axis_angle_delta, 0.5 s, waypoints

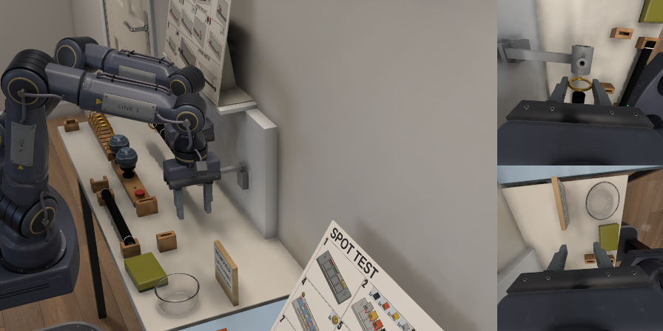R 392 -407 180, -1 0 -100, -100 -1 1, 50. L 462 -172 150, 0 0 -100, -100 -2 0, 46. Base. Camera 32 -1609 954, 33 82 -47, 92 -38 -2

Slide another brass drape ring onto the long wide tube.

right position: 0.0 0.0 0.0; rotation: -0.78 -0.46 -0.43 0.3
left position: 0.0 6.0 0.1; rotation: -0.52 -0.20 0.83 0.2; gripper: 4.0
base: 0.0 0.0 0.0
